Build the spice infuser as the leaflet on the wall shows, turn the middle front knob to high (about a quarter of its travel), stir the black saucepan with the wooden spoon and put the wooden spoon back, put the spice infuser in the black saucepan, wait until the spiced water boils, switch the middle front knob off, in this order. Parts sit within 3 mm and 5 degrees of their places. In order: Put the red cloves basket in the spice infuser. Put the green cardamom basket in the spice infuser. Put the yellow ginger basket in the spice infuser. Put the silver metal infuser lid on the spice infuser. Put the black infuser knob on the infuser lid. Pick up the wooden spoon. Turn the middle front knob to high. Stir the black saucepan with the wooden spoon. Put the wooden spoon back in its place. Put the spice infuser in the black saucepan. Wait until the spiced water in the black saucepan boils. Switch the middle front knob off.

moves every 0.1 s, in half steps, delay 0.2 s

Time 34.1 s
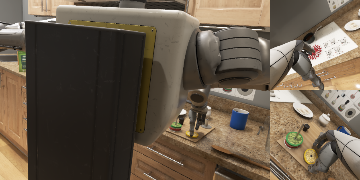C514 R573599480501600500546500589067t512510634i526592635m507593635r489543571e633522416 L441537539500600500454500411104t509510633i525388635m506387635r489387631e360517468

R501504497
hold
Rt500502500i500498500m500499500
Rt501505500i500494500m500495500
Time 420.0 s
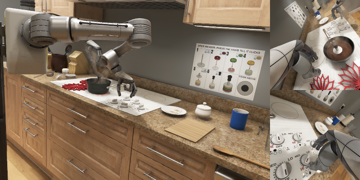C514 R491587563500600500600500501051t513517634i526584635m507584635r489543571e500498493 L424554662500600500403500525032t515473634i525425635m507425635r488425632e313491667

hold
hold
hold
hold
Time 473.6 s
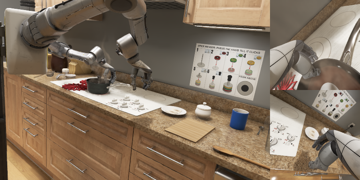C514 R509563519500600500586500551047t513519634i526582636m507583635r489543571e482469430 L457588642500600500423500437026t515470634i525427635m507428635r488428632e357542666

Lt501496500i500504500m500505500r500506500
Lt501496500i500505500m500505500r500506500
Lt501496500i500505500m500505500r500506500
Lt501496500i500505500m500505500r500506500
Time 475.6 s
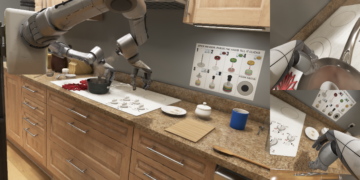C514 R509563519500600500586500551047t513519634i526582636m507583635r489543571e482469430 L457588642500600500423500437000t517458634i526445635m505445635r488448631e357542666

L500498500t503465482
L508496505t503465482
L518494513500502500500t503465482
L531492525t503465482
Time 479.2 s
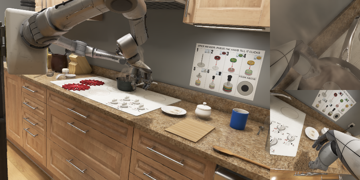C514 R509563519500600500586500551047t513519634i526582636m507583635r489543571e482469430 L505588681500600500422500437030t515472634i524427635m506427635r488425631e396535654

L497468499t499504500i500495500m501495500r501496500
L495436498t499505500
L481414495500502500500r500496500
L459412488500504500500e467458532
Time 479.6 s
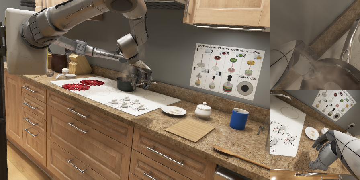C514 R509563519500600500586500551047t513519634i526582636m507583635r489543571e482469430 L505582680500600500422500437036t514475634i525423635m507423635r489422631e395532656

L429434478500506500500e435470542
L405462470498508501500e414486544
L393478466496510501500e406492540
L390480465498512501500
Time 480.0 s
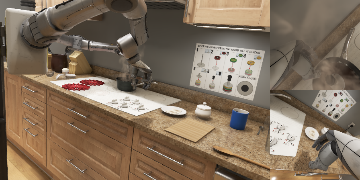C514 R509563519500600500586500551047t513519634i526582636m507583635r489543571e482469430 L492568676501600501420501440039t514477634i525422635m507422635r488420631e381526665

L392482464498510501500
L398484464497510503500
L418486471497508503500
L441490480497506503500
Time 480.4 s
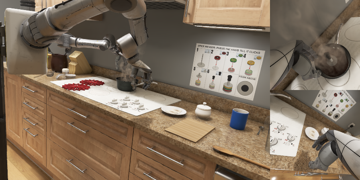C514 R509563519500600500586500551047t513519634i526582636m507583635r489543571e482469430 L470564669501600501415502447039t514477634i525422635m507422635r488420631e359524671

L468496489
L490500495
hold
hold
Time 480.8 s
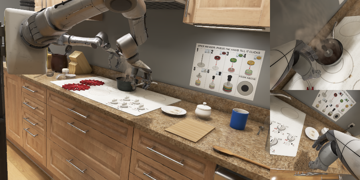C514 R509563519500600500586500551047t513519634i526582636m507583635r489543571e482469430 L462563666500600500414500449039t514477634i525422635m507422635r488420631e352522672

B500500501
B497500508
B493499521
B488497536
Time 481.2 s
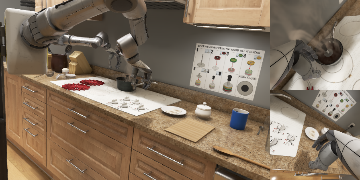C514 R509563520500600500585500552047t513519634i526582636m507583635r489543571e482469431 L461563667500600500415500448039t514477634i525422635m507422635r488420631e351522672

B483496549
B480495560
B478494568
L497498499 B476494572
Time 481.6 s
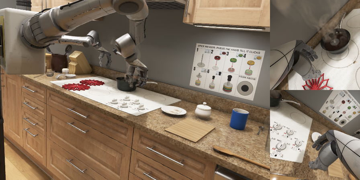C514 R502563537500600500577500563047t513519634i526582636m507583635r489543571e488469444 L434563675500600500423500437039t514477634i525422635m507422635r488420631e324521665

B476494572
B477494569
B479495562
B483496552
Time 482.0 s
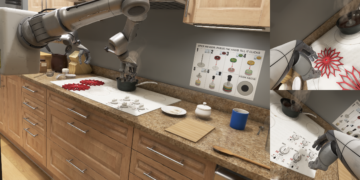C514 R487563559500600500562500578047t513519634i526582636m507583635r489543571e493469466 L391563680500600500438500422039t514477634i525422635m507422635r488420631e287521647

B487497539
B492498525
hold
hold
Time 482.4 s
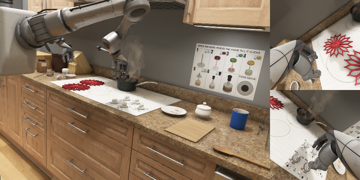C514 R476563570500600500552500585047t513519634i526582636m507583635r489543571e494469479 L366563678500600500448500415039t514477634i525422635m507422635r488420631e267522633

hold
hold
hold
hold
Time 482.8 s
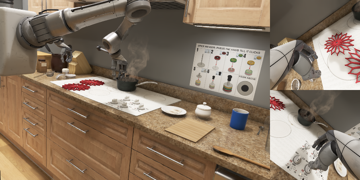C514 R476563571500600500552500586047t513519634i526582636m507583635r489543571e494469480 L367563679500600500448500415039t514477634i525422635m507422635r488420631e266522633

hold
hold
L500502496500498500500t500501500i500499500m500499500
L505514479500492500500t499504500i500495500m500495500r500496500
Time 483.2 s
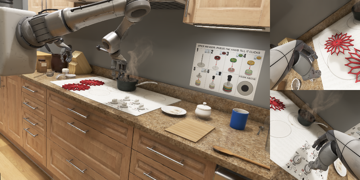C514 R476563571500600500552500585047t513519634i526582636m507583635r489543571e494469479 L366563679500600500448500415039t514477634i525422635m507422635r488420631e267522633

L508530459500484500500t499505500r500495500
L513548439500478500500
L516560430500474500500
L517566432500474500500
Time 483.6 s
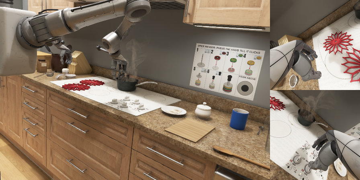C514 R476563571500600500552500585047t513519634i526582636m507583635r489543571e494469479 L368569671500600500457500410049t513482634i525417635m507417635r488416631e269527633

L513566439501476502500
L510558458501482502500
L505544474500490500500
L501524487
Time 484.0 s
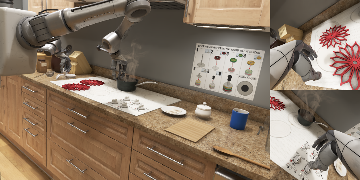C514 R476563571500600500552500585047t513519634i526582636m507583635r489543571e494469479 L371583659500600500474500404049t513482634i525417635m507417635r488416631e275540631

hold
hold
hold
L497524499e501506497
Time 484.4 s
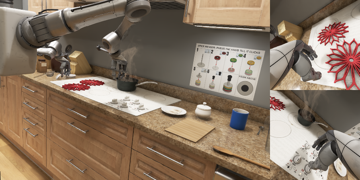C514 R476563571500600500552500585047t513519634i526582636m507583635r489543571e494469479 L372586657500600500475500403049t513482634i525417635m507417635r488416631e275542631

L497548497
L495554498
L497546497500500500500
L500538496
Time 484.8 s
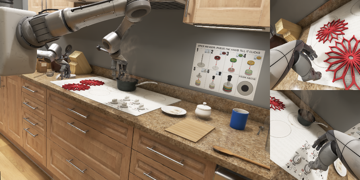C514 R476563571500600500552500585047t513519634i526582636m507583635r489543571e494469479 L371594657500600500475500403049t513482634i525417635m507417635r488416631e275546629

L508532493
L528518485
L549504477e552516508
L558498472
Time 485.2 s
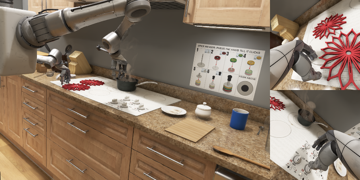C514 R476563571500600500552500585047t513519634i526582636m507583635r489543571e494469479 L374601656500600500475500403049t513482634i525417635m507417635r488416631e278550628

L558498472
L558498472
L557500470
L560498471i500499501e566510500
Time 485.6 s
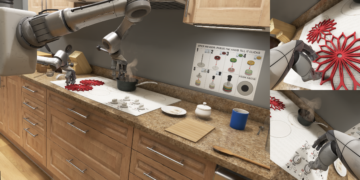C514 R476563571500600500552500585047t513519634i526582636m507583635r489543571e494469479 L387601650500600500475500403049t513482634i525417635m507417635r488416631e291554629

L560498471e566508500
L558498472e565508497
L558500472e564508495
L558498472
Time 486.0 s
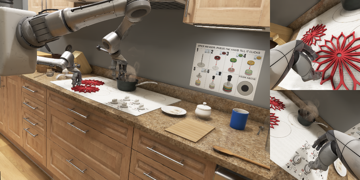C514 R476563571500600500552500585047t513519634i526582636m507583635r489543571e494469479 L400601644500600500475500403049t513482634i524416636m507417635r488416631e304556628

L556498472
L558498472
L558498472
L558498472e563498487
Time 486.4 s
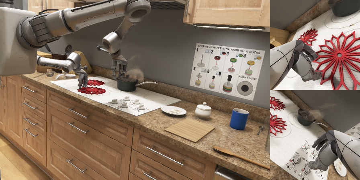C514 R476563571500600500552500585047t513519634i526582636m507583635r489543571e494469479 L413601639500600500475500403049t513482634i524416636m507417635r488416631e318558626

L558498472e563496487
L556498472e562498483
L556498472e560498479
L556498472e560496477
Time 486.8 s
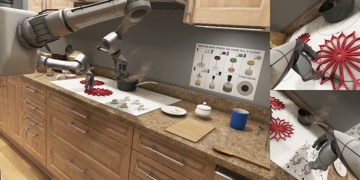C514 R477563571500600500552500585047t513519634i526582636m507583635r489543571e494469479 L426601633499600500475500403049t513482634i524416636m507417635r488416631e331558623

L554498473t500502500i500498499m500498500r500499500e560494477
L545492477t499504500i500496499m500496500r500496500e550492481
L533484481t499505500i501495500e538490488
L510474494t499503500
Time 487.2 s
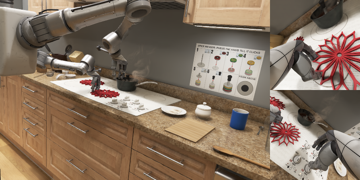C514 R477563571500600500552500585047t513519634i526582636m507583635r489543571e494469480 L437601627499600500475500403052t513483634i524415635m507415635r488414631e343557618

L490468502i500499500
L485476506
hold
hold
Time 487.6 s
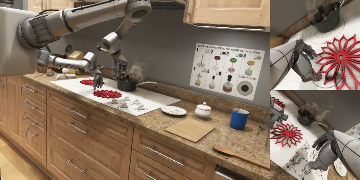C514 R476563571500600500552500585047t513519634i526582636m507583635r489543571e494469479 L438596627500600500475500403058t513486634i525412635m507413635r488412631e344555619

hold
L490472502500502500500
L475444507500506500500
L451428519500512500500e457470538
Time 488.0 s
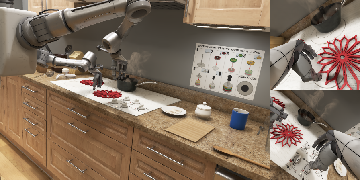C514 R477563571500600500552500585047t513519634i526582636m507583635r489543571e494469479 L438594627500600500474500403058t513486634i525412635m507413635r488412631e344554620

L429426527500518500500e432466547
L416432532500524500500e413468548
L408440535498526501500e403470543
L407446536499526503500e397468537
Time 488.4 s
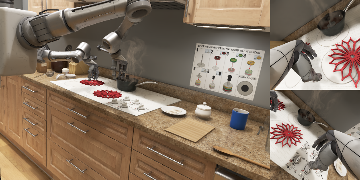C514 R476563571500600500552500586047t513519634i526582636m507583635r489543571e494469480 L425579632501600501462501407058t513486634i525412635m507413635r488412631e330548629

L405448536499526503500e390464531
L403450537498526501500e385460525
L403450537498528501500
L404448539498528501500
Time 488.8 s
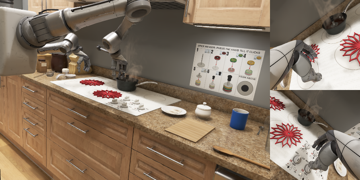C514 R476563571500600500552500585047t513519634i526582636m507583635r489543571e494469479 L405568640500600500445500416058t513486634i525412635m507413635r488412631e306541636

L404450539498526501500
L405450536500526500500
L412454534500526500500
L429462527498520501500
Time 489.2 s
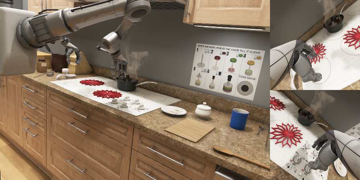C514 R476563571500600500552500586047t513519634i526582636m507583635r489543571e494469479 L385557648500600501429500429058t513486634i525412635m507413635r488412631e281531636

L450472519498514501500
L474484510
hold
hold
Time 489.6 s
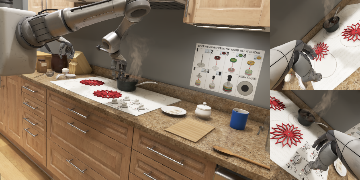C514 R476563571500600500552500585047t513519634i526582636m507583635r489543571e494469479 L374551653500600500422500438058t513486634i525412635m507413635r488412631e268524633

hold
hold
L497498497
hold
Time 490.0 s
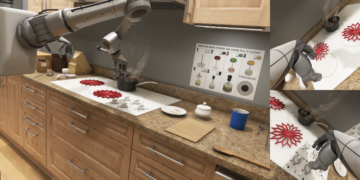C514 R476563571500600500552500585047t513519634i526582636m507583635r489543571e494469479 L374551653500600500422500437058t513486634i525412635m507413635r488412631e268523633

hold
hold
hold
hold
